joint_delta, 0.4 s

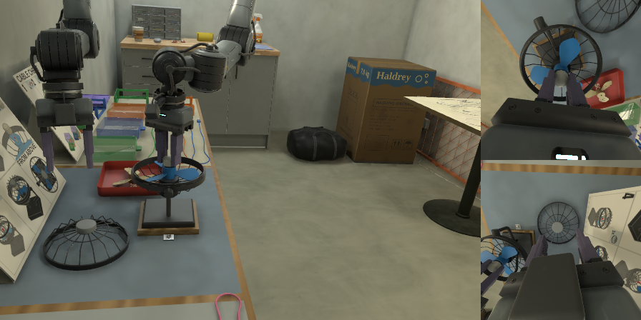R joints 11 -3 -7 87 -5 -86 -3, 537 -158 195, 21 6 -98, 27 -96 0, 58. L joints 13 -9 -15 77 -70 -95 -123, 421 24 162, 0 0 -100, -50 -86 0, 26. Torso joints 662. Base. Camera 1273 64 514, -92 13 -38, 11 99 7

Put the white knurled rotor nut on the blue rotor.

L501501498499502501502511
